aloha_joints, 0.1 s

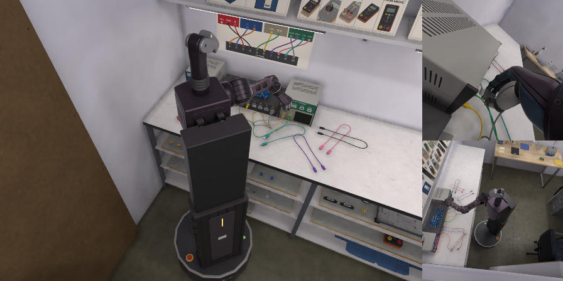R joints 42 12 79 61 -77 -68 78, 306 -585 935, 1 -8 -100, -75 -65 5, 14, tips 10 25 104, 20 51 106, 4 53 107, -11 43 101, -23 44 92. Torso joints 860. Base. Camera -750 227 2125, 62 -20 -76, -34 -94 -3
[0.735, 0.217, 1.387, 1.071, -1.348, -1.184, 1.361, 0.17, 0.010, 0.025, 0.104, 0.020, 0.051, 0.106, 0.004, 0.053, 0.107, -0.011, 0.043, 0.101, -0.023, 0.044, 0.092, 0.860, 0.000, 0.000, 0.000]

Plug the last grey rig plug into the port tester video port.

[0.744, 0.254, 1.358, 0.972, -1.403, -1.205, 1.474, 0.00, 0.015, 0.055, 0.092, 0.017, 0.034, 0.099, 0.004, 0.041, 0.102, -0.010, 0.041, 0.101, -0.023, 0.044, 0.092, 0.860, 0.000, 0.000, 0.001]
